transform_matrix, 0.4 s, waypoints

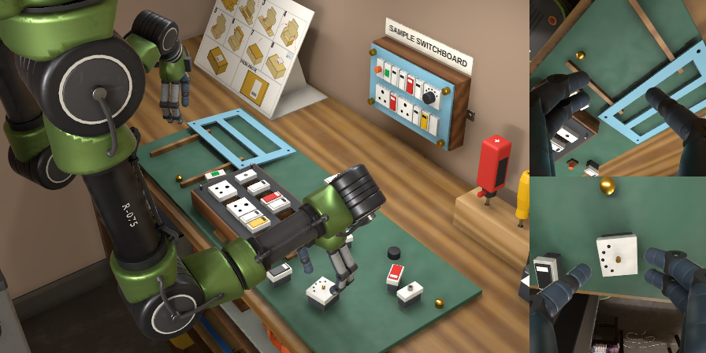R 450 -175 78, 0 0 -100, 23 -97 0, 52, tips 0 -35 145, 12 34 147, -12 34 146. L 461 386 166, 0 0 -100, 73 69 0, 56, tips 0 37 146, 12 -36 146, -12 -36 147. Base. Camera -122 -948 1006, 41 69 -59, 84 -55 -6
right matrix: 0.973 0.230 0.003 0.450 0.230 -0.973 0.001 -0.175 0.003 0.000 -1.000 0.078; gripper: 0.052; thumb: 0.000 -0.035 0.145; index: 0.012 0.034 0.147; middle: -0.012 0.034 0.146
left matrix: -0.686 0.728 -0.003 0.461 0.728 0.686 -0.001 0.386 0.001 -0.003 -1.000 0.166; gripper: 0.056; thumb: 0.000 0.037 0.146; index: 0.012 -0.036 0.146; middle: -0.012 -0.036 0.147
base: 0.000 0.000 0.000

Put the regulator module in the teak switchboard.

right matrix: 0.971 0.238 0.002 0.450 0.238 -0.971 0.001 -0.176 0.002 0.000 -1.000 0.051; gripper: 0.051; thumb: 0.000 -0.033 0.145; index: 0.012 0.032 0.147; middle: -0.012 0.032 0.146
left matrix: -0.686 0.727 -0.003 0.461 0.727 0.686 -0.001 0.386 0.001 -0.003 -1.000 0.166
